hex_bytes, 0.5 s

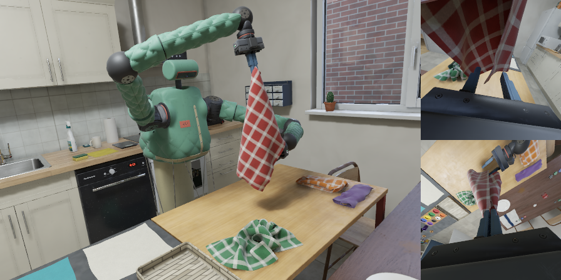R 176 -15 1090, 16 97 -20, 93 -8 36, 3. L 199 363 1109, -71 14 -69, -70 0 72, 44. Base. Camera 707, -2 23 97, 100 8 0

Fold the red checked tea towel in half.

800800800800800800F3F8007FA8087F5805801989800800800
